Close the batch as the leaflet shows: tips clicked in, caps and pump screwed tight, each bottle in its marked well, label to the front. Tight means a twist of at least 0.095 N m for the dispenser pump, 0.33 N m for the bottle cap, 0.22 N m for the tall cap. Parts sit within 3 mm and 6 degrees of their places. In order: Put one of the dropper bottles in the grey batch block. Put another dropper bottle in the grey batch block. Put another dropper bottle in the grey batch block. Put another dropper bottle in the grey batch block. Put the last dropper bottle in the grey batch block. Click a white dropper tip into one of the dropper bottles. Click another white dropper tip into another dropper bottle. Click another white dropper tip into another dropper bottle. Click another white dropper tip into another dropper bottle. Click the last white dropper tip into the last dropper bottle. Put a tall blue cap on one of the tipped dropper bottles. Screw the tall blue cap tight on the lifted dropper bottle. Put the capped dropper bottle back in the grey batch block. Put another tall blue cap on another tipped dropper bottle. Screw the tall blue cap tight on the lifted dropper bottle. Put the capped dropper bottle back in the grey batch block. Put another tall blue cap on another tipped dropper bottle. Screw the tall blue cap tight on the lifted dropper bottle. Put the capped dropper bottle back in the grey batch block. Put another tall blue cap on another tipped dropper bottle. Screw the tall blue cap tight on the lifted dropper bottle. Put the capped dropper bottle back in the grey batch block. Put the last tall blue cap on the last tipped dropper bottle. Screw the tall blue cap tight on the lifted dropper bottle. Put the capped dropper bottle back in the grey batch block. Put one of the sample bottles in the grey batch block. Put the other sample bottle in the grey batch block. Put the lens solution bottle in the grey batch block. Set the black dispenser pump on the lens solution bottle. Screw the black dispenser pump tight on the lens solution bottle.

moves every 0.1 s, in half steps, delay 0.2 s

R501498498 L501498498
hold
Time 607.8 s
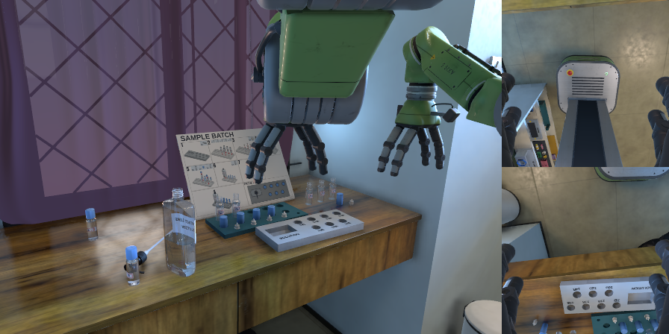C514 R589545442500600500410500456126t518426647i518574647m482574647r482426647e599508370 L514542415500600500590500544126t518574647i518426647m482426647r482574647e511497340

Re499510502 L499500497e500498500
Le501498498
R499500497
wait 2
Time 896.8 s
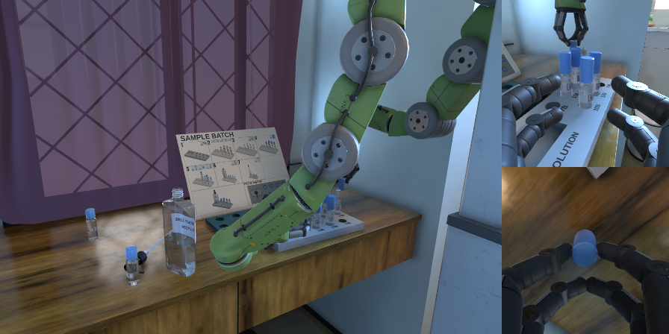C514 R577583544500600501400500507018t518483646i518517646m482507642r482495642e614524475 L527587468565500576576500435046t518531646i518469647m482469646r482531647e533529404

R458462418496406498500i500492498m500504502r500496502
R460466422498410499500t500505499i500493498m500504502r500496502
R473484445497434501500m500504502r500496502 L501500498
R485502469497462501500t500504499i500493498m500503501r500497501
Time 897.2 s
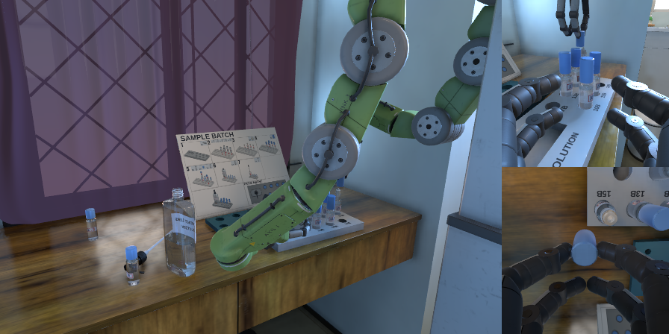C514 R568574527500600501418501443019t518482647i518517647m482509643r482492643e615525466 L527587468565500576576500435046t518531646i518469647m482469646r482531647e533529403

R495508488497484501500i500495498m500503500r500497500
R500504496t500503499i500496499m500503501r500497501
Rm500503501r500497501
Ri500495498m500501500r500499500
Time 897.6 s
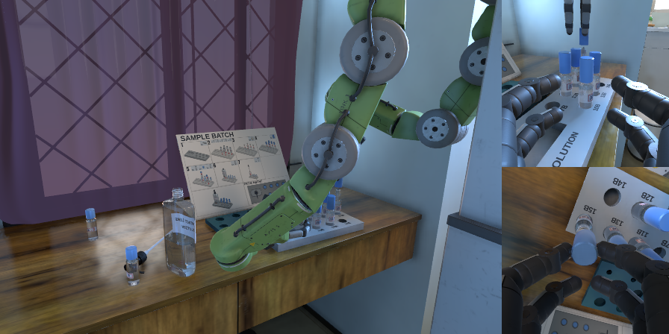C514 R564573519500600500441500419019t518482647i518517647m482513645r482488645e615526463 L527588467565500576576500435046t518531646i518469647m482469646r482531647e533529404

R501498498t500504499i500493498m500499500r500501500
Ri500494498r500501499
R500506500501500498500t500505498i500492498m500497499r500502499
R501518503i500493498m500498499
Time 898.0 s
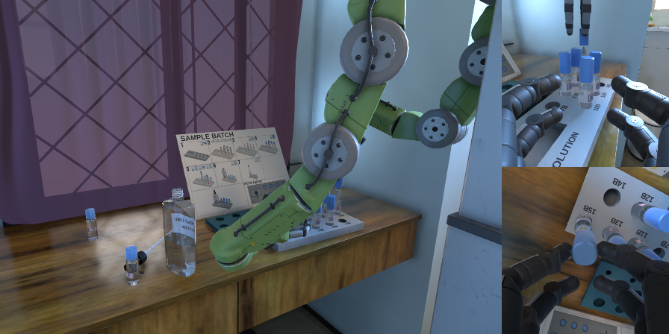C514 R564573519500600500441500419020t518482647i518518647m482515645r482486645e615526463 L527588468565500576576500435046t518531646i518469647m482469646r482531647e533529404

R501526503501500498500i500494498m500500499
R502528501m500501500
R503528499t500506498i500492497m500499500r500502500
R504528497t500507498i500489496m500496499r500504499
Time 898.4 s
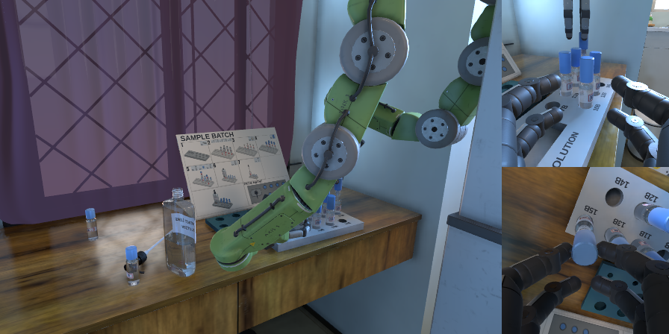C514 R564576520501600500441501419019t518482647i518518647m482513645r482488645e615526463 L527588468565500576576500435046t518531646i518469647m482469646r482531647e533529404

R506520501500526500500t500508497i500488495m500495498r500505498
R511508506500572500500t500507497i500489496m500497499r500503499
R517506507500606500500t500506498i500491497m500500499r500499500
R520504506500620500500i500492498m500502501
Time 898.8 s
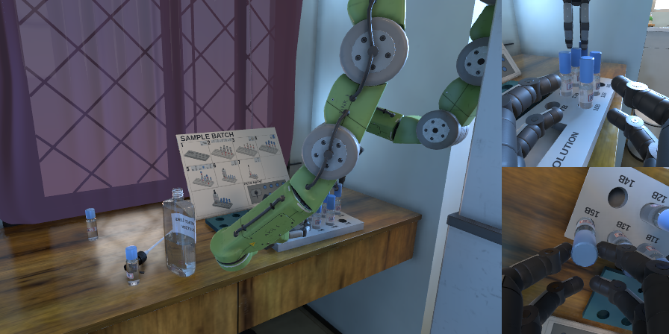C514 R565582520501600500436501423018t518482647i518517646m482511644r482491644e615527463 L527587467565500576576500435046t518531646i518469647m482469646r482531647e533529403

R521504502500622500500t500507498i500490497m500499500r500500499
R522504498500624500500t500509497i500487496m500497499r500503499e511506492
R522504493500622500500t500510497m500496499r500504499e512508491
R519504490500622500500m500497499e514506487
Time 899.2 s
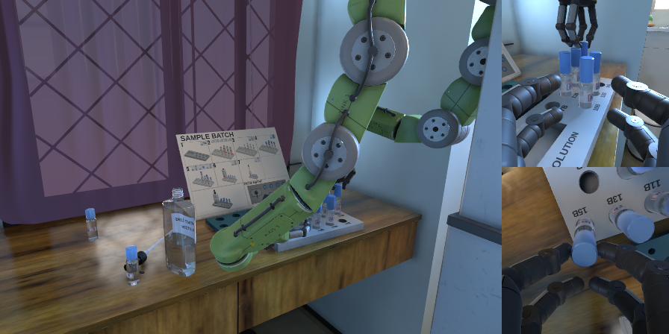C514 R568582521501600499400501493019t518482646i518517646m482511644r482491643e616526463 L527588467565500576576500435046t518531646i518469647m482469646r482531647e533529404

R515494490500596500500t501509497m500499500r500501500e510500490
R508480493500550500500t501507497i500489496m500501500r500499500e505498496
R504464493501506498500t500506498i500491497m500503501r500497501e501496498
R502454483500474500500t500504499i500493498m500505502r500495502e503498495
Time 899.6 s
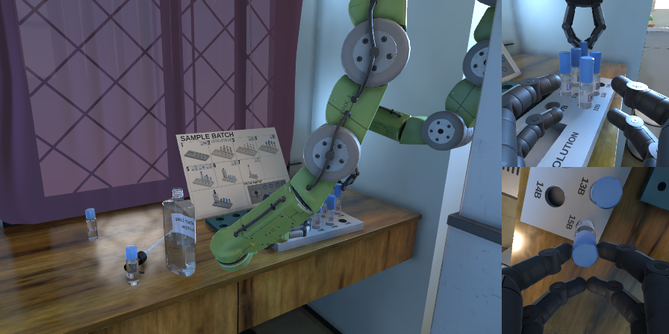C514 R571582520500600498426501567018t518483646i518517646m482508643r482493643e619527461 L527587467565500576576500435046t518531646i518469647m482469646r482531647e534529403

R504462463500446500500e509502482
R507478440500422500500t500505498
R510488426500406500500m500501500
R509492423498400499500
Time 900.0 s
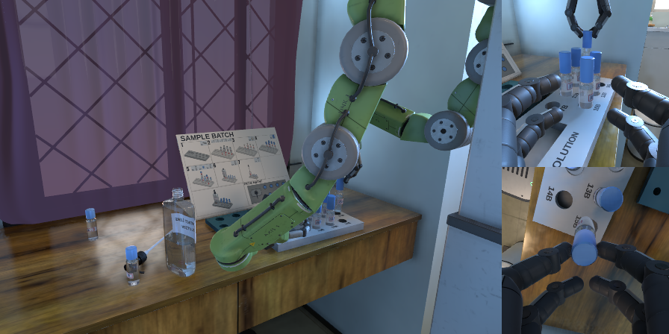C514 R572574517500600499418500557019t519482647i518517647m482512645r482489644e620527459 L527588468565500576576500435046t518531646i518469647m482469646r482531647e533529403

R507494424498398499500
R505494423498398499500t500507498i500490497m500497499r500503499
R501494423498398499500t500508497i500488496m500496498r500505498
R493494424498398499500m500495498
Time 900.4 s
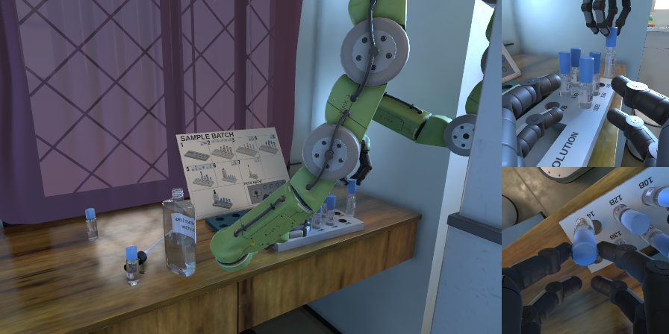C514 R573572501501600500400501490019t519482646i518517647m482513645r482489645e627528450 L528587467565500576576500435046t518531646i518469647m482469646r482531647e533529403

R483492427498398499500i500489496m500498499r500502499
R468492433497400501500t500507498i500490497m500500501r500499500
R453492443497400501500t500506498i500491497m500502501r500498501
R442492455500400500500m500502501r500498501
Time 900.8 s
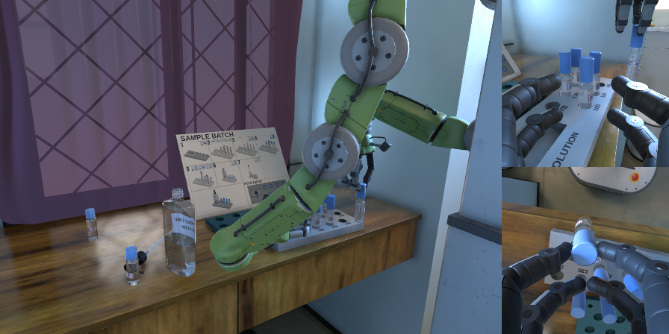C514 R572571486502600501433502426019t519483646i518517647m482509643r482493643e633528445 L527587468565500576576500435046t518531646i518469647m482469646r482531647e533529403

R434490467500400500500t500505498i500492497m500503500r500497501
R429490475497400501500i500493498m500503501
R427492483497400501500
R427492488499400502500t500507498i501490497m500499500r500501500
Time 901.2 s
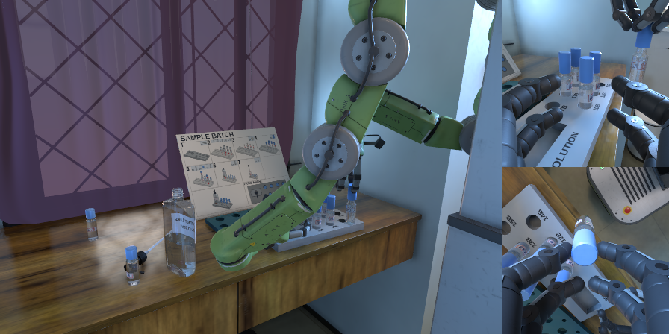C514 R561569476501600502500502400019t519482646i518517647m482511644r482491644e628529448 L527587467565500576576500435046t518531646i518469647m482469646r482531647e533529403

R427492488499400502500t500509497i501487495m500495498r500504498
R429492489500400500500i501487495r500505498
R431492485499406502500i501487496
R434492476499418502500t500508497i501489496m500499500r500501500
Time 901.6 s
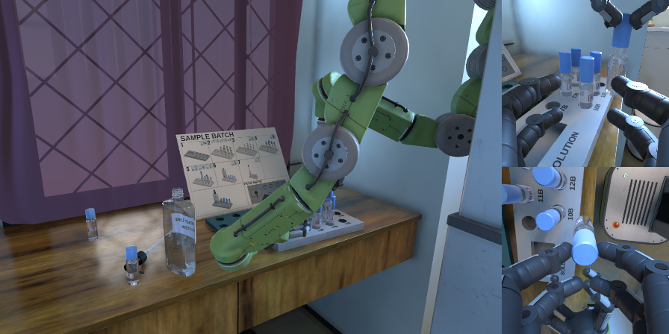C514 R545568473500600501566501425019t519483646i518517647m482511644r482490644e615528452 L527588468565500576576500435046t518531646i518469647m482469646r482531647e533529403

R446494466501442503500t500507498i501490497m500502501r500498501
R457496461501472503500t500506498i501491497m500503501r500497501
R476498469i501492497m500503501r500496501
R491498484t500505499i501493498m500504502r500496502
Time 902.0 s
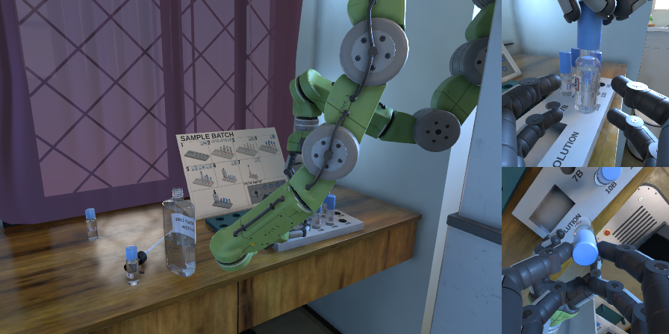C514 R531567468500600501597500474019t519483646i518517647m482509643r482493643e603526453 L527588468565500576576500435046t518531646i518469647m482469646r482531647e533529403

R500498496i501493498m500503501
Rt500506498i501492497m500501500r500500501
Rt500505498i501493498r500500499
Ri501494498m500501500r500499500
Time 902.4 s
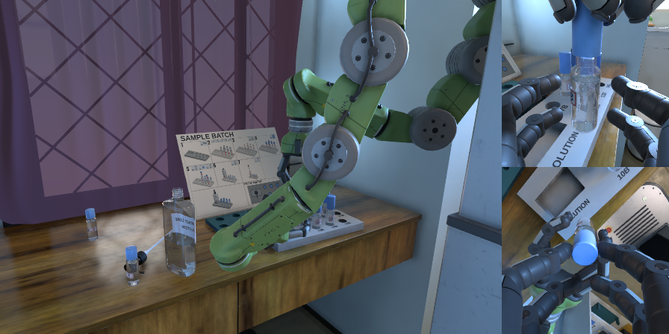C514 R527567464499600501597501477019t519482647i518517647m482512645r482489645e601525452 L527588467565500576576500435046t518531646i518469647m482469646r482531647e533529403

Rt500504499i501495499m500502501r500498501
R504498500i501494498r500499501
Rt500506498i501491497m500499500r500501499
Rt500505498i501492497r500501499
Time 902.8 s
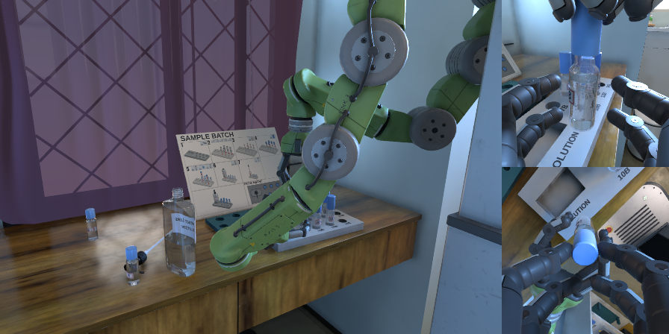C514 R527567464499600501597501477019t519482647i518518647m482513645r482488645e601525452 L527588467565500576576500435046t518531646i518469647m482469646r482531647e533529403

Rt500504499i501494498m500501500r500499500
Ri501494499
Ri501494499
Ri502494498
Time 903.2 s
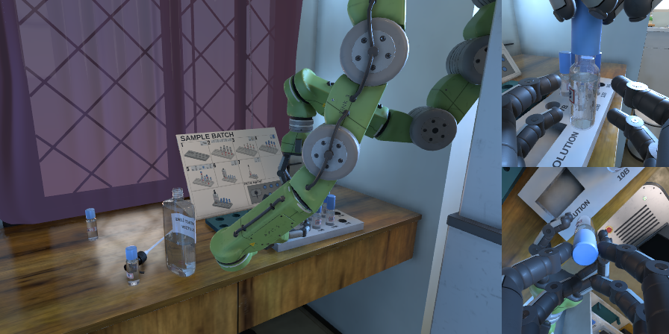C514 R527566464499600501597501477019t519482647i518518647m482513645r482488645e601525452 L527588467565500576576500435046t518531646i518469647m482469646r482531647e533529403

Ri502495498
Rt500503499i502495498m500501501r500499501
Ri501496499r500498501
Ri501496499m500502501
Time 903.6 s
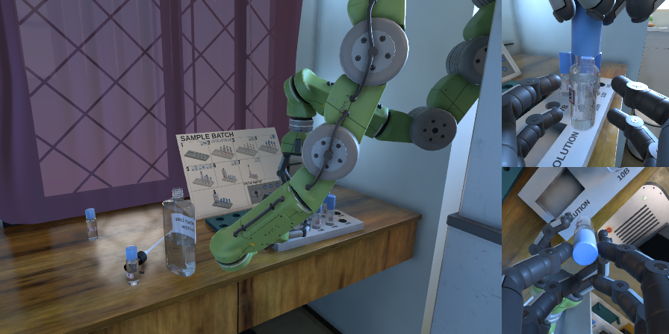C514 R527566464499600501597501477020t519482647i518518647m482515645r482487645e601525452 L527588467565500576576500435046t518531646i518469647m482469646r482531647e533529403

R504500500i501496499
R506502501t500502499i501496499r500499500
Ri501496499
Ri501496499r500499500
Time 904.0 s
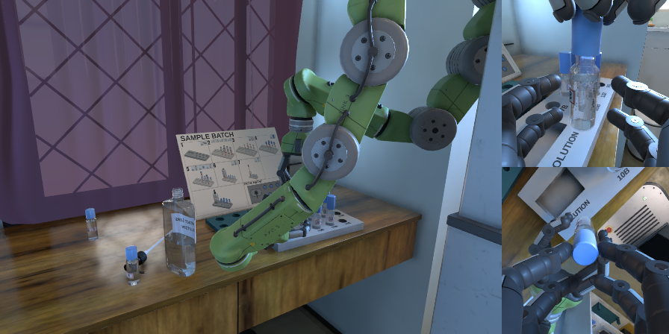C514 R527567464499600501597501477020t519482647i518518647m482516646r482485646e601525452 L527588467565500576576500435046t518531646i518469647m482469646r482531647e533529403

Rt500504499i501495499m500499500r500501500
Rt500506498i501492497m500496499r500504499
Ri501491497m500496498
Rt500505498i501493497m500498499r500502499
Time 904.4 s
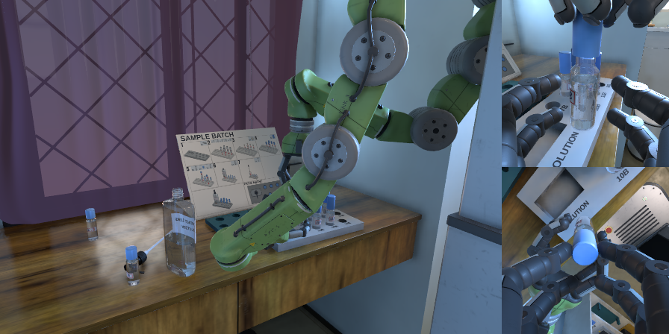C514 R528567464499600501597501477020t519482647i518518647m482516646r482485646e601525452 L527588467565500576576500435046t518531646i518469647m482469646r482531647e533529403

Rt500504499i501494498m500501500
Rt500503499i501495498r500498500
Ri501495499
Ri501495498
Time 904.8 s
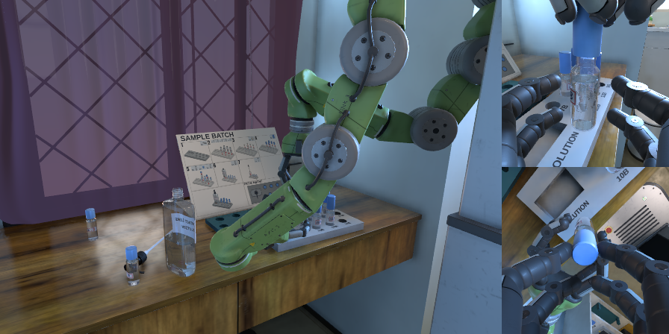C514 R528567464499600501597501477019t519482647i518518647m482513645r482488645e601525452 L527588467565500576576500435046t518531646i518469647m482469646r482531647e533529403

Rt500505498i501493498m500499500r500501500 Li500501500m500501500r500499500
Rt500509496i501487495m500493497r500508497 Lt500494500i500507500m500506500r500493500
Rt500515494i501479491m500485494r500515494 Lt500489500i500512500m500511500r500488500
Rt500517493i501475489m500482492r500518492 Lt500489500i500512500m500511500r500488500
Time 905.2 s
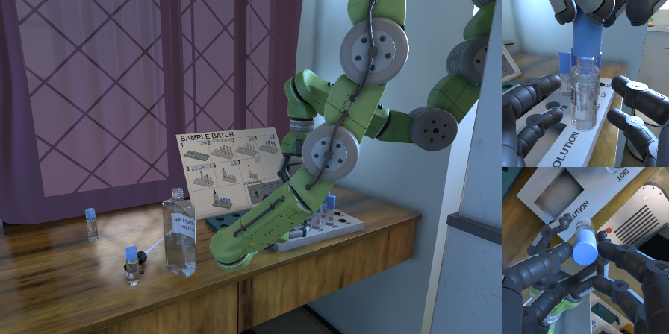C514 R528567464499600501597501477020t519482647i518518647m482514645r482486645e601525452 L527588467565500576576500435046t518531646i518469647m482470646r482531647e533529403

Ri501475489m500487494r500512494 Lt500489500i500512500m500512500r500488500
Rt500517493i501475489r500511495 Lt500498500i500504499m500503500r500496499
Ri501475489 Lt500494498i500511496m500510497r500489496
Ri501475489 Lt500488495i500519491m500519492r500481491
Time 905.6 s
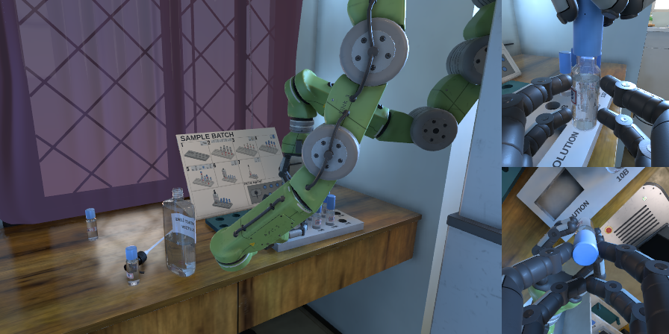C514 R528567464499600501597501477017t519483646i518517647m482506642r482495642e601525452 L527588467565500576576500435023t518520647i518481647m482480647r482519647e533529403

Ri501475489 Lt500485494i500523490m500522490r500478490
Ri501475489 Li500522490
Ri502475489 Li500521491
R499498502500532500500i502475489
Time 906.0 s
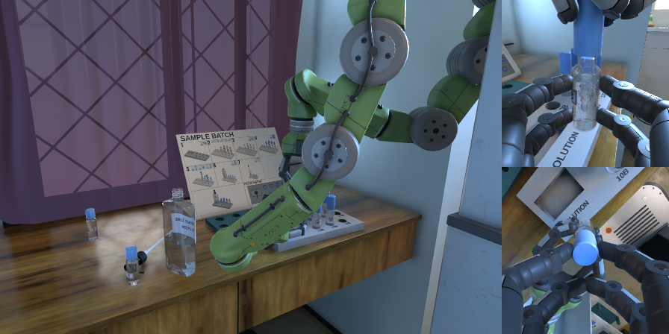C514 R528567464499600501597501477017t519484646i518517647m482506642r482495642e601525452 L527588467565500576576500435021t518518646i518482646m482482646r482518646e533529403

R493498505500576500500i502475489
R488498509500606500500i502475489
R489500512500614500500i502475489
R492500514500614500500i502475489
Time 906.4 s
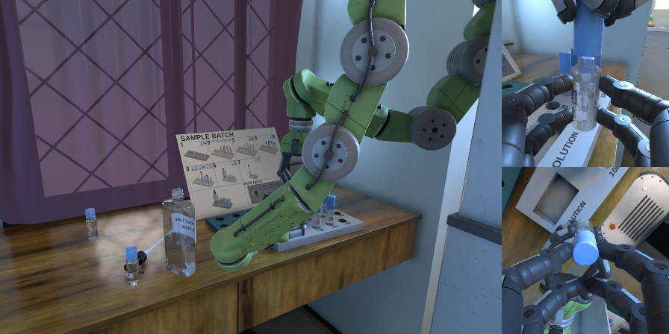C514 R527567465500600501589501453017t518483646i518517647m482506642r482495642e600525452 L527588467565500576576500435020t518518646i518482646m482482646r482518646e533529403

R496498516502614501500i502475489
R500498516502614501500i502475489
R502498517500614500500i502475489
R507498517500614500500i502475489
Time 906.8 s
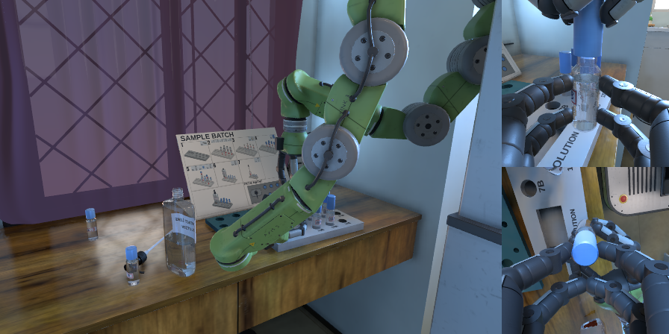C514 R524567468501600501526501403017t518484646i518517647m482506642r482495642e598523454 L527588468565500576576500435020t518518646i518482646m482482646r482518646e533529403

R509500516500614500500i502475489
R513500514502614501500i502475489e507502504
R517500511502614501500i502475489e510504503
R519498508500614500500i502475489e512502502
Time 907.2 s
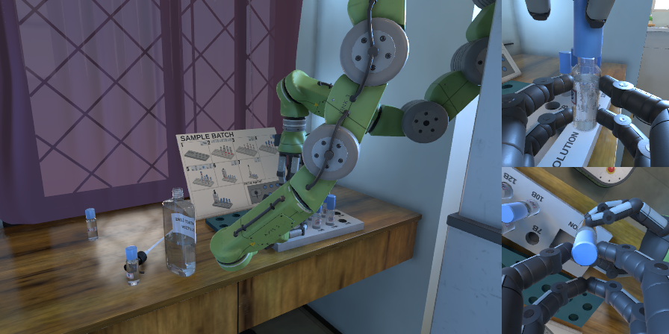C514 R525567471501600500447501415017t518484646i518517647m482506642r482495642e598521455 L527588468565500576576500435020t518518646i518482646m482482646r482518646e533529403

R520498506500614500500i502475489
R521500502500614500500i502475489
R522500498500612500500i502475489
R520500493500614500500i502475489
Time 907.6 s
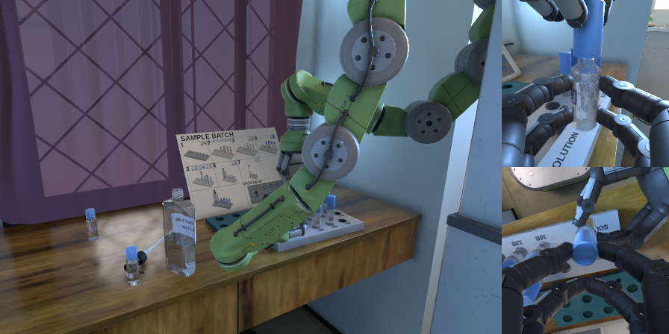C514 R528567473501600499402501482017t518483646i518517647m482506642r482495642e600521455 L527587468565500576576500435020t518518646i518482646m482482646r482518646e533529403

R519500490500614500500i502475489
R516500488500614500500i502475489
R515500485500614500500i502475489e514500494
R509500482500614500500i502475489e513500493
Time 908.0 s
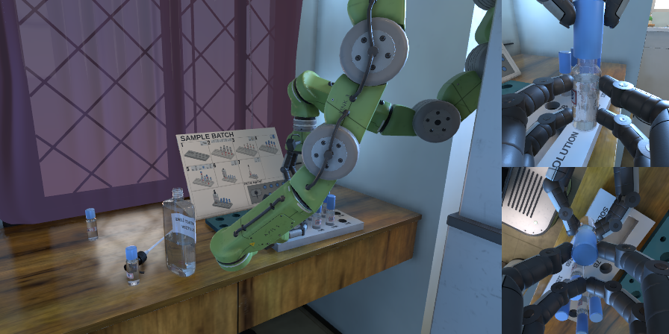C514 R532567472500600499420501560017t518483646i518517647m482506642r482495642e605521454 L527588467565500576576500435020t518518646i518482646m482482646r482518646e533529403

R508500481500614500500i502475489e510498494
R503498481500614500500i502475489
R501500482500612500500i502475489
R499500486500582500500i502475489
